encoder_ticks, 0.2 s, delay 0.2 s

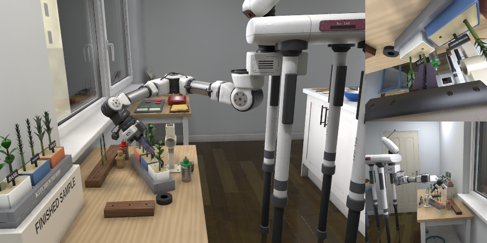R joints 31 97 -98 95 131 -101 -118, 612 145 141, -64 -2 -77, 4 -100 0, 4. Torso joints 665. Base. Camera 320 1207 539, 15 -96 -25, -99 -15 -3
2400,3147,934,3134,3538,900,710,4,665,0,0,2048

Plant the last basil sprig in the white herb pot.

2392,3137,921,3152,3522,909,700,6,664,0,0,2048
